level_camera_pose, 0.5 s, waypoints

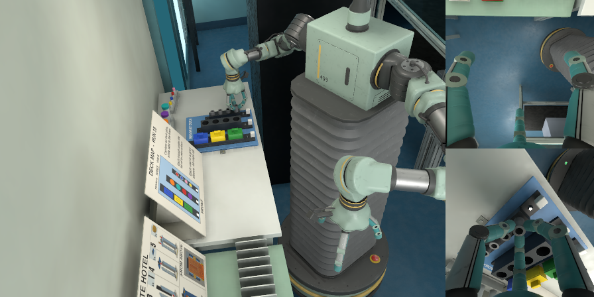R -55 1063 1440, -1 100 3, 35 3 -94, 15, tips 0 -17 146, 14 7 146, -13 7 146. L 218 866 571, 0 100 0, -58 0 82, 142, tips 0 82 147, 71 -41 147, -71 -41 147. Base. Camera 1136, -7 67 74, 99 11 0
R486766610499600503535503406015t500500500i500500500m500500500 L554716393500600500442500582142t500500500i500500500m500500500 B500500500

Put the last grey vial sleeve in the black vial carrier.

R486770610499600503535503406001t500506497i494495496m506494496
